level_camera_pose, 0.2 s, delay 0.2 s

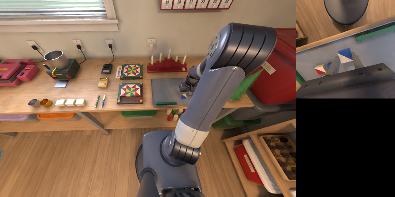R 272 614 424, 1 100 1, -100 1 -2, 39. Base. Camera 687, 0 84 54, 100 0 0
R568654356501600501400501498039 B500500500

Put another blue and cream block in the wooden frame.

R538654356500600501400500497036
